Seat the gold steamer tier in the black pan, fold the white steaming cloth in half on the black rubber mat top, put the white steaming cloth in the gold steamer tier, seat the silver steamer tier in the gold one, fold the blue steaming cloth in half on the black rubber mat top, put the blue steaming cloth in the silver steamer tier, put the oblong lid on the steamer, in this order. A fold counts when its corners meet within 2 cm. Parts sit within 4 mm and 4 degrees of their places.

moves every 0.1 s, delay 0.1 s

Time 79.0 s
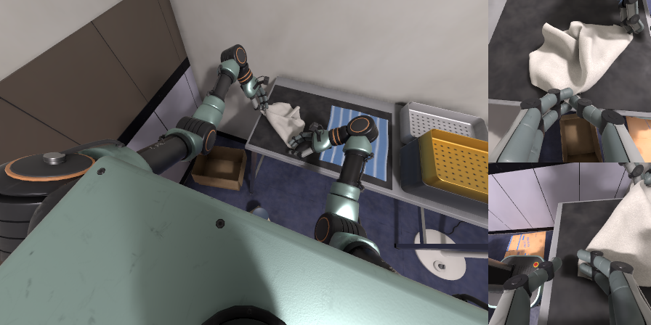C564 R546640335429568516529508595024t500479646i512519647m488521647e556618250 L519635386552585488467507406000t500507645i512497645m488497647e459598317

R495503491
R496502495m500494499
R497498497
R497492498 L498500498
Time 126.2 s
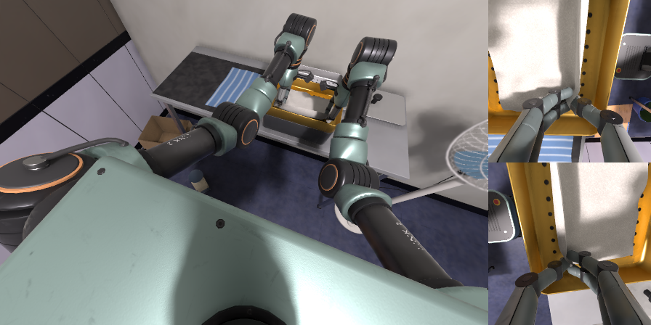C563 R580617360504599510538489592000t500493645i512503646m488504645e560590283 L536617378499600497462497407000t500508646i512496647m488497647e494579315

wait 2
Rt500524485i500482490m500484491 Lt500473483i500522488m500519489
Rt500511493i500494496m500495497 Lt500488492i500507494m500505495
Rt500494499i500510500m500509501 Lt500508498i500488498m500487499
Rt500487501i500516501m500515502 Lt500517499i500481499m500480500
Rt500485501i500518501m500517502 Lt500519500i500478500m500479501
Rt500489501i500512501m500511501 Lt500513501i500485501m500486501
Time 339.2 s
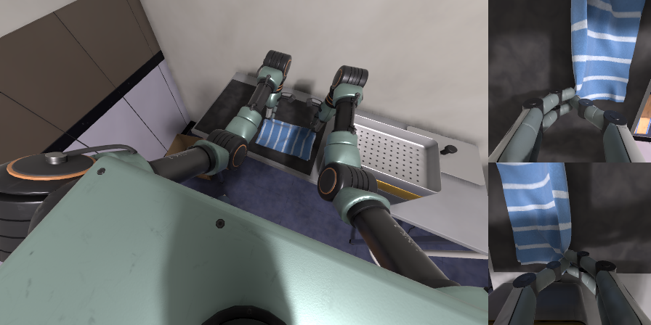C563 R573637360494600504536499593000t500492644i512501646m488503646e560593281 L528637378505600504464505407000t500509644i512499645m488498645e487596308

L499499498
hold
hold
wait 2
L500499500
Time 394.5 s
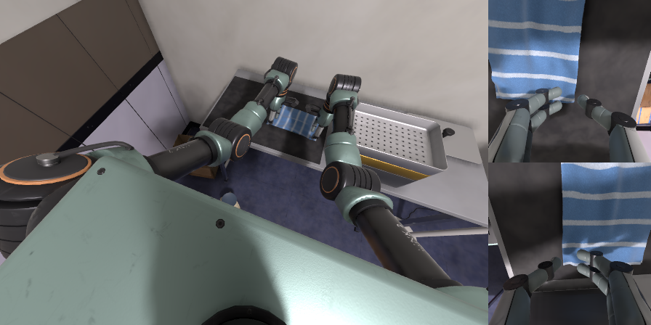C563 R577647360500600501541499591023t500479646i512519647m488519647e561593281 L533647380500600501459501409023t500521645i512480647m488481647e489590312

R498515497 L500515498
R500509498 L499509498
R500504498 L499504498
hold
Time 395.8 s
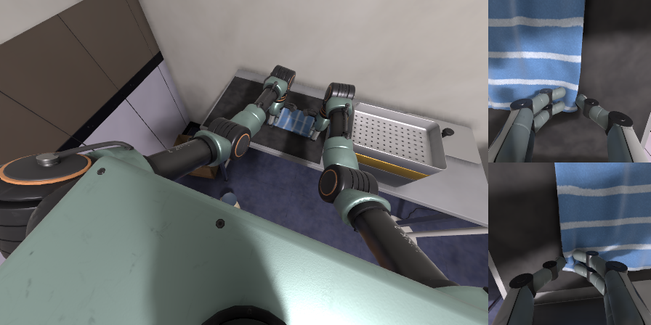C563 R578651361501600503542497590009t500487646i512512647m488514646e562593282 L534651382502600504457504410014t500517646i512487646m488486647e489589314

Rt500506500i500495500m500495500 Lt500494499i500504500m500505500
Rt500507499i500494500m500495500 L500504501t500494499i500504500m500505500
R500504499500500500500t500508499i500494500m500495500 Lt500494500i500505500m500505500
Rt500508499i500495499m500495500 Lt500494500i500505500m500505500
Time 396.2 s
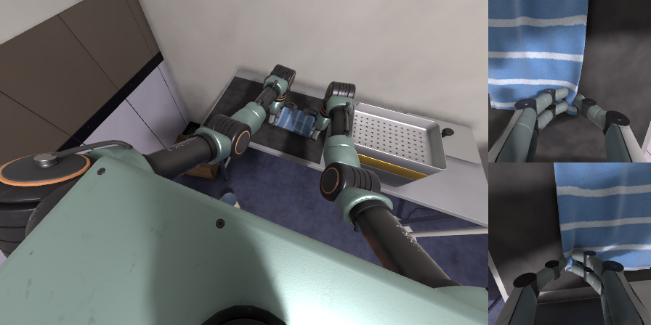C563 R578651362501600503543497590001t500491646i512509647m488509647e562593282 L534651383502600504457505410005t500513646i512491647m488491647e489588314

Rt500501499i500499499m500495500 L499504498t500495500i500505500m500505500
R499505497m500495500 L499505498t500493499i500506500m500505500
Rt500508496i500494497m500495498 Lt500492499i500507499m500506499
Rt500520491i500486494m500488494 L499506498i500507499m500506500
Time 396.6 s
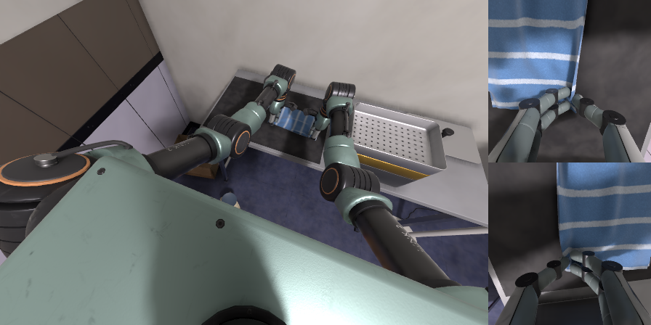C563 R578651362502600504542496590000t500491646i512508647m488507647e562593282 L534651383502600504457505410000t500511647i512493648m488495647e489588314

Rt500528484i500479490m500481490 Lt500491496i500508497m500506498
Rt500530481i500477488m500478488 L499506498t500480490i500517492m500514493
R500501500t500529482 L500503499t500470482i500524486m500522487
R501495503500499500500m500478489 L500497501500499500500t500468481i500526486m500523487
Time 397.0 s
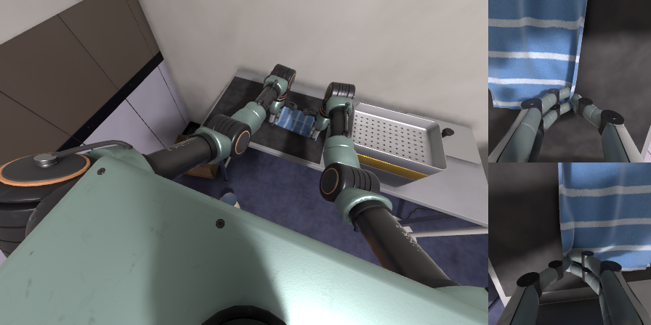C563 R578651362502600503542497591000t500493646i512507646m488507646e562593282 L534651383502600504457505410000t500509646i512495648m488497647e489588314

R503486508502498500500 L502487505501498500500
R505476512503497499500 L503478507502497499500t500472482
R505472513503497498500 L504473508503497499500
R504474512503498499500 L503474507502497499500
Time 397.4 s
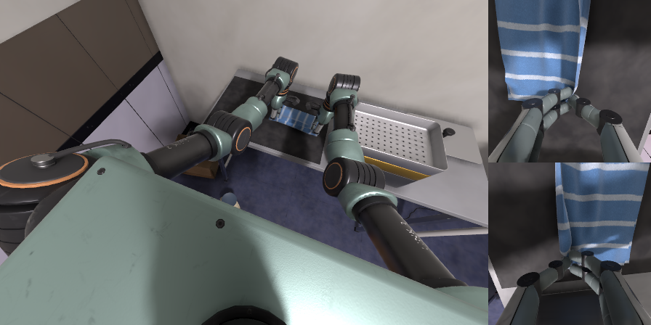C563 R580643366503600506539493592000t500494646i512507646m488507646e563588284 L535643386503600507461507408000t500506645i512496647m488497647e490585315

R503480510503498499500 L503479505502498499500
R503487506 L501487503
R501493502 L501493501
L499497500500499500500
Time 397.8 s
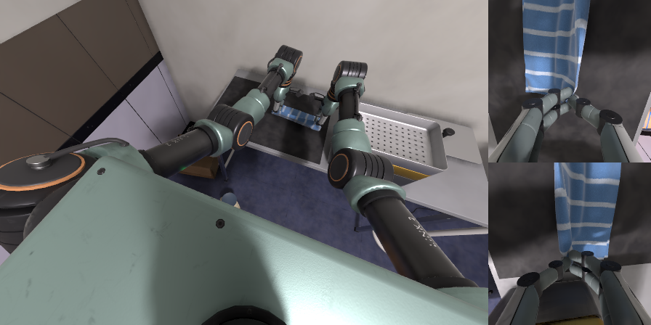C563 R581637370504600509537490592000t500494646i512507646m488507646e564584286 L537637388503600509463509408000t500506645i512496647m488497647e490581317

L499499498
hold
hold
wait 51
R500494501501500499500 L500494501501500499500
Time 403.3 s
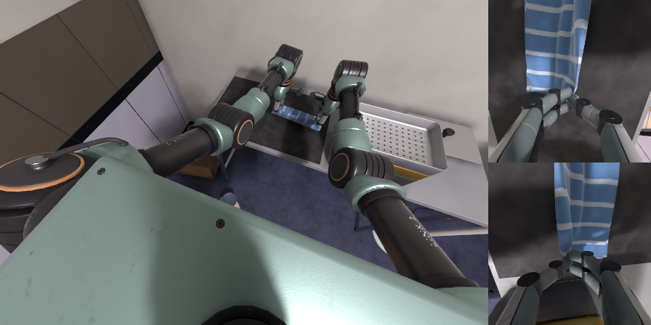C563 R581637370504600509537490592000t500494646i512507646m488507646e564584286 L537637388503600509463509407000t500506645i512496647m488497647e491581317

R501488505503500499500 L501487504503500499500
R503478510505500498500 L502478509505501498500
R506471513506500497500 L505470513507501497500
R506466516508500497500 L505464516508500496500
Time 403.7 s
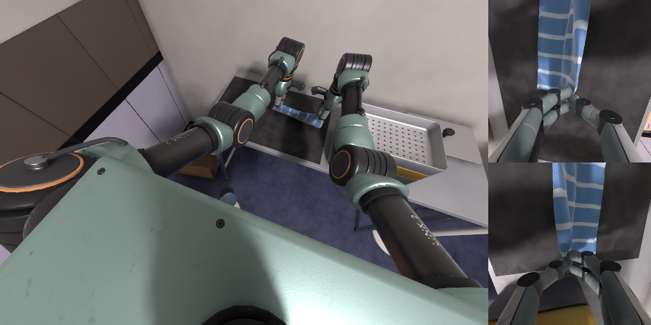C563 R583629375507599515537483591000t500494646i512506646m488507646e564581288 L538629393506599516463517409000t500506645i512496647m488497647e491579317

R506462517508500497500 L506462516508500496500
R506460516508500497500 L505460516508500497500
R506457515508500497500 L505457515508500497500
R505455513507500497500 L505455513507500497500
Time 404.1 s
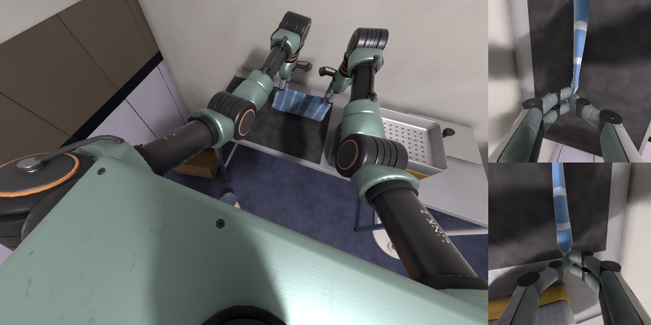C563 R586611383511596527536471589000t500494646i512506646m488507646e565573290 L541611401511596527464529411000t500506645i512496647m488497647e492573320

R504455512506500497500 L504454511507500497500
R504458511506499497500 L503457510506500498500
R503461509506499498500 L503461509506500498500
R502472506504500499500 L502472506504499498500
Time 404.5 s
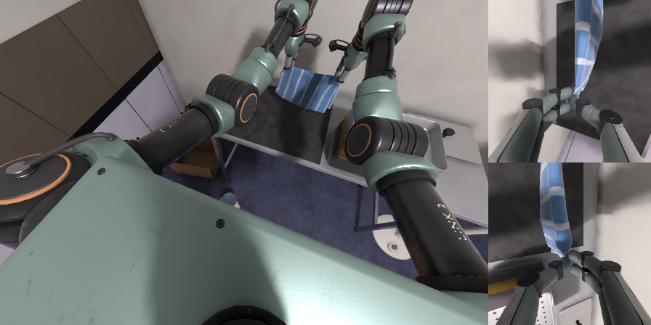C563 R587593389514592536534462586000t500494646i512506646m488507646e566564293 L543593407515592536465539415000t500506645i512496647m488497647e493564322

R502482503503500499500 L501482503503500499500
R501491500 L500492501
R500497499
L499499498
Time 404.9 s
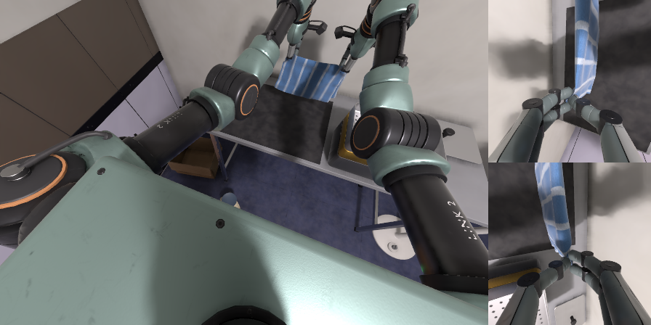C563 R588588390515591538533459585000t500494646i512506646m488507646e567561294 L544588408515591538466541416000t500506645i512496647m488497647e493561323

hold
hold
hold
R499499497
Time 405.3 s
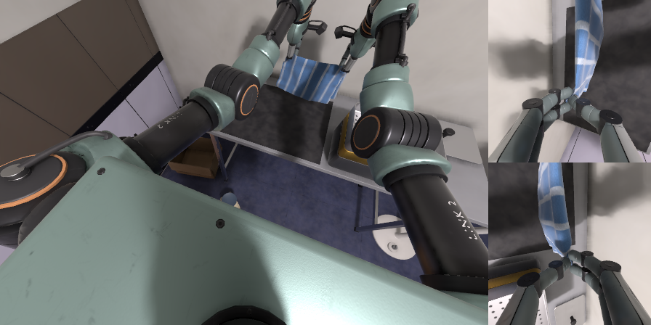C563 R588588390515591538533459585000t500494646i512506646m488507646e567561294 L544588408515591538466541416000t500506645i512496647m488497647e493561323

hold
hold
hold
hold
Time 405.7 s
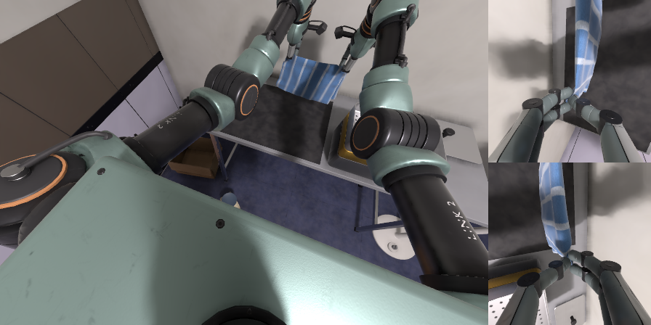C563 R588588390515591538533459585000t500494646i512506646m488507646e567561293 L544588408515591538466541416000t500506645i512496647m488497647e493561323

R499496497 L499495498
R499489497e501488500 L499488498e499486502
R499481498e501478500 L499481498e499478501
R499474498e501472501 L499475498e499473501
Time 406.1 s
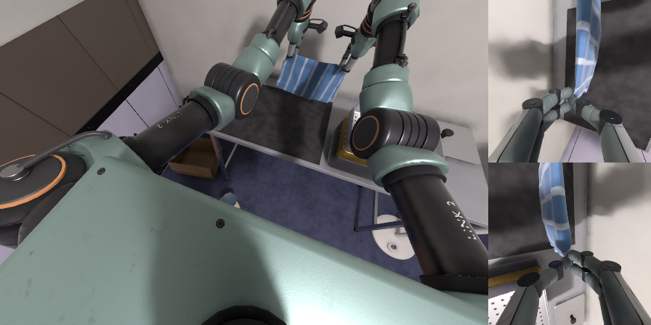C563 R588588390515591538533459585000t500494646i512506646m488507646e566561293 L544588408515591538466541416000t500506645i512496647m488497647e493561323

R499474497e501473501 L498474497e499473502
R500474498e501473501 L499474498e499472502
R500477498e501474501 L499477499e499474502
R500479498e501476501 L499480498e499476501
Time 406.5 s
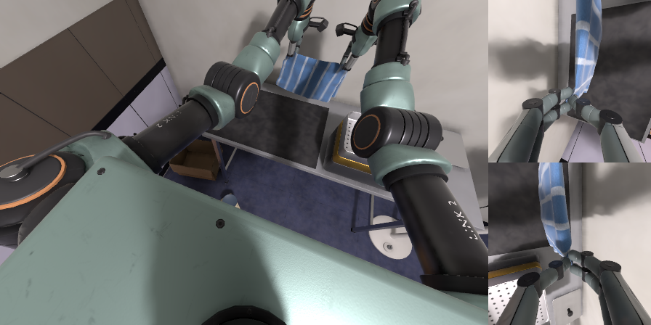C563 R588587390515591538533459585000t500494646i512506646m488507646e567560294 L544587408515591538466541416000t500506645i512496647m488497647e493560323

R499477498e501475501 L499477498e499475501
R499481498e501477500 L499480498e499477501
R499487498e500482500 L499486498e499482500
hold
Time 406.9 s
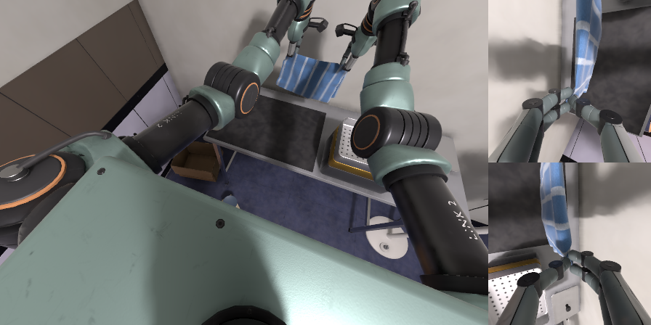C563 R588588390515591538533459585000t500494646i512506646m488507646e566561293 L544587408515591538466541416000t500506645i512496647m488497647e493561323

hold
hold
hold
hold
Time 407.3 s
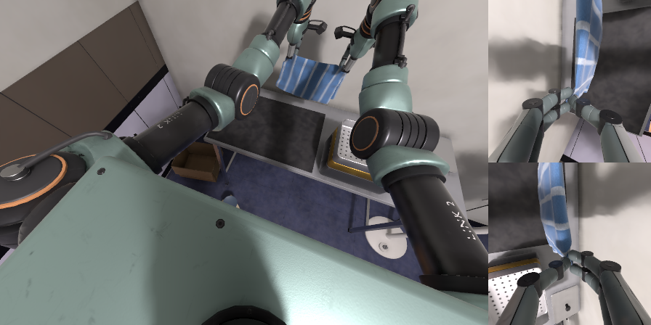C563 R588588390515591538533459585000t500494646i512506646m488507646e566561293 L544588408515591538466541416000t500506645i512496647m488497647e493561323

hold
hold
hold
hold
